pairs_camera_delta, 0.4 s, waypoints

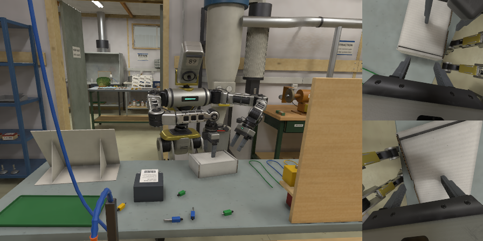R 155 169 1206, -4 95 31, 31 31 -90, 90. L 301 145 1206, -49 87 6, -32 -24 92, 60. Base. Camera 550, 2 -97 -25

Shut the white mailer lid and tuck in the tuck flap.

R: position x=-1 y=-14 z=-3 rotation rx=+0.2 ry=+0.0 rz=+0.0 grip=+1 | L: position x=+0 y=-14 z=-4 | base forward=+0 left=+0 turn_left=+0.0
